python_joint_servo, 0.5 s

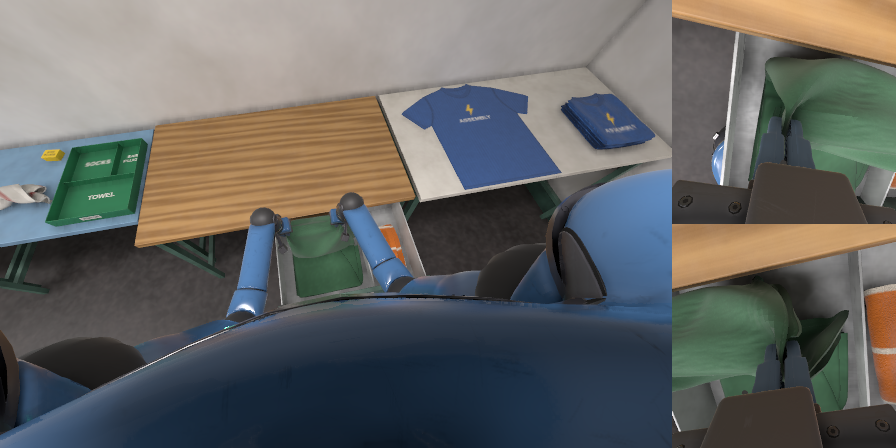R joints -12 4 84 5 -74 12, 498 -106 219, 21 13 -97, -1 -99 -14, 8. L joints -12 4 84 5 -75 12, 499 107 220, 21 -14 -97, -1 -99 14, 7. Torso joints 819. Base. Camera 91 -12 1083, 42 -9 -90, -20 -98 0
right.servo_j([-0.210, 0.074, 1.458, 0.091, -1.298, 0.217])
right.gripper.move(0.008)
left.servo_j([-0.208, 0.075, 1.463, 0.094, -1.303, 0.203])
left.gripper.move(0.007)
torso.move(0.819)
base.move(0.000, 0.000, 0.000)

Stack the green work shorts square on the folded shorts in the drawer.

right.servo_j([-0.232, -0.010, 1.466, 0.086, -1.220, 0.232])
right.gripper.move(0.004)
left.servo_j([-0.233, -0.006, 1.461, 0.082, -1.220, 0.222])
left.gripper.move(0.005)
